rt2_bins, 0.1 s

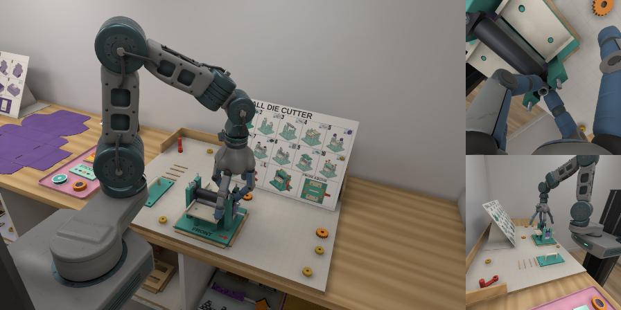R 392 -196 144, -3 0 -100, 4 -100 0, 10, tips 0 -15 157, 98 0 156, 0 14 157, -98 0 155. Base. Camera -269 -471 711, 78 33 -52, 42 -91 5

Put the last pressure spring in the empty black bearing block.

0 128 128 128 128 128 128 235 128 126 128 128 128 128 128 130 128 128 128 128 128 128 128
